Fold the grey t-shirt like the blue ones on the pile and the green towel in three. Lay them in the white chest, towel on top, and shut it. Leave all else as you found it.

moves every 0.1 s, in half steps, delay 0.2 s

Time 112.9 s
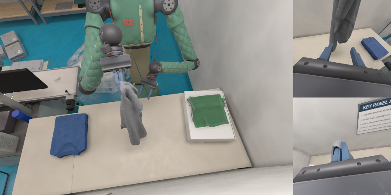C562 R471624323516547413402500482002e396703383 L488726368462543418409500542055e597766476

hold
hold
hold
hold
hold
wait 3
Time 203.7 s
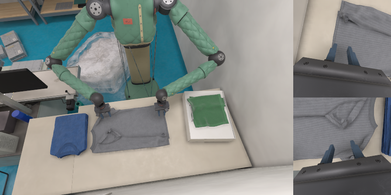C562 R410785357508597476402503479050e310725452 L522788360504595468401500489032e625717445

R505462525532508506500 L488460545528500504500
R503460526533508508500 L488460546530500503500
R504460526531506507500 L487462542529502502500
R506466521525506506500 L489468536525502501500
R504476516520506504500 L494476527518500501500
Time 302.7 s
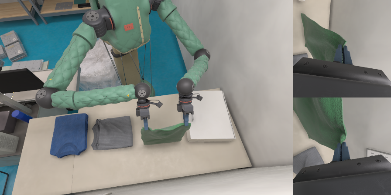C562 R493702306507571430507429430003e363670346 L548702311507571430507430429004e598716452

hold
hold
hold
hold
hold
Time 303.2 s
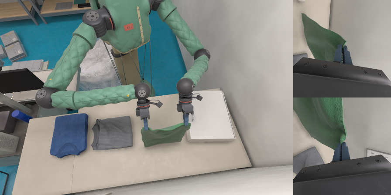C562 R493702306507571430507429430003e363670346 L548702311507571430507430429004e598716452

hold
hold
hold
hold
hold
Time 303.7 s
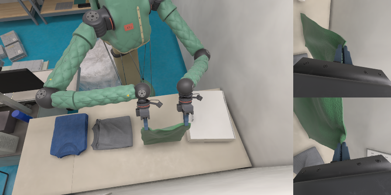C562 R493702306507571430507429430003e363670346 L548702311507571430507430429004e598716452

hold
hold
hold
hold
hold
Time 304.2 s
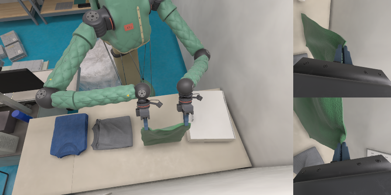C562 R493702306507571430507429430003e363670346 L548702311507571430507430429004e598716452

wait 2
R499504518502500501500 L499502518
R498510535e507504498 L498510535502500501500
R497516549504500501500e507506498 L497520549504500501500
R496522560506502500500e504514499 L497524558506502500500
R495528563508500500500e508518500 L496530561506502500500
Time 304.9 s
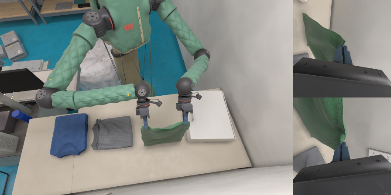C562 R492704309507571430507430429003e363670346 L547703315507571430508430429004e599718454

R494530559508500500500e508516500 L496530560506500500500
R495536557508500500500 L494536559508500500500
R497538558510500501500 L496538555510500501500
R496540553512500502500 L496540553512500502500e508516523
R496542555512500502500 L496542555512500502500e507516525
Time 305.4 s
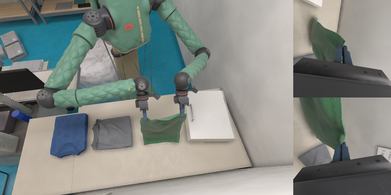C562 R491712325507576435507435425003e362673347 L546712330506575434507434425004e603724464

R496542553510500501500 L499542552512500502500e505518525
R498546554512500502500 L497546551512500502500e501520523
R497548551514500502500 L497548549512500502500e500520521
R498546547514500502500 L497548549514500502500e500518521
R496548547514500502500 L496548547515500500500e499518518
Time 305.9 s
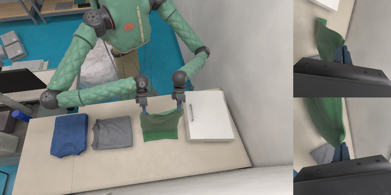C562 R490725339506582443508443418003e363679347 L545725344505582443508442419004e605730472

R495550549515500500500 L496550547515500500500e498518520
R496548547515500500500 L496548547514500502500e500518521
R498548547514500502500 L495548549514500502500e499518523
R497550549514500502500 L497550549515500500500e497518522
R497548549514500502500 L498550547515500500500e497518522
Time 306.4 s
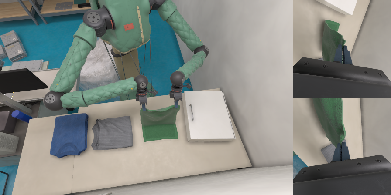C562 R488739351505589454508454412003e363685348 L544739356504588454508453412004e606735480

R498546547515500500500 L497548545514500502500e498516520
R498548547515500500500 L496548547514500502500e498516520
R496548547514500502500 L496548547514500502500e497516522
R496548547512500502500 L496548547514500502500e497516522
R496548547513500500500 L497548549515500500500
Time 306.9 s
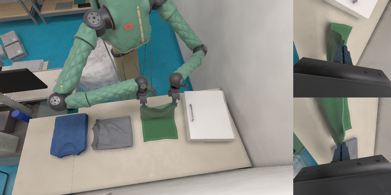C562 R487753363503594466509466406003e364692350 L542753368503594466509465407004e606740488

R496548547515500500500 L498548547513500500500
R496546547514500502500 L498548547515500500500
R497548549514500502500 L496550547514500502500
R497548549515500500500 L496548547514500502500
R499544546513500500500 L496546547515500500500e499510518
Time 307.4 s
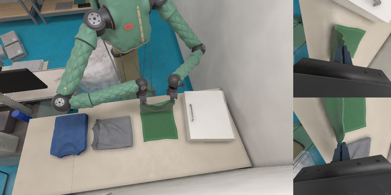C562 R486767376502598478509478403003e365700352 L541767381502598478509478403004e606745496

R498538539510500501500 L498536539511500499500e500506513
R497528530508500500500 L499526529508500500500e499506510
R499512516 L499514516e498504501
R500500506502500501500
hold
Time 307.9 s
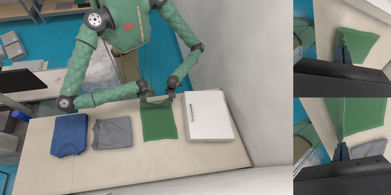C562 R485779386501599489509489401003e366707355 L540779391501599489509489401004e606748503

hold
hold
hold
R499498502 L499498502
hold
